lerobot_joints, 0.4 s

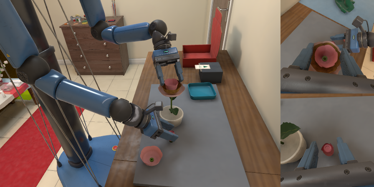R joints -6 2 70 38 -30 130, 569 -99 67, 67 38 -64, 49 -87 0, 46. L joints -9 3 99 37 -68 129, 540 14 226, 42 -64 -65, -84 -55 0, 64. Torso joints 819. Base. Camera 688 -579 599, -35 74 -57, 92 37 -9
{"right_j1.pos": -5.6, "right_j2.pos": 1.9, "right_j3.pos": 70.5, "right_j4.pos": 38.0, "right_j5.pos": -30.3, "right_j6.pos": 130.1, "right_grip.pos": 49, "left_j1.pos": -9.3, "left_j2.pos": 2.5, "left_j3.pos": 99.3, "left_j4.pos": 37.2, "left_j5.pos": -68.3, "left_j6.pos": 129.3, "left_grip.pos": 68, "t1.pos": 818.6, "forward.pos": 0.0, "left.pos": 0.0, "turn_left.pos": 0.0}

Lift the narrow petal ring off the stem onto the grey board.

{"right_j1.pos": -5.6, "right_j2.pos": 1.9, "right_j3.pos": 70.4, "right_j4.pos": 38.0, "right_j5.pos": -30.3, "right_j6.pos": 130.0, "right_grip.pos": 49, "left_j1.pos": -9.3, "left_j2.pos": 2.6, "left_j3.pos": 99.2, "left_j4.pos": 37.2, "left_j5.pos": -68.2, "left_j6.pos": 129.2, "left_grip.pos": 39, "t1.pos": 818.6, "forward.pos": -0.1, "left.pos": -0.1, "turn_left.pos": 0.0}
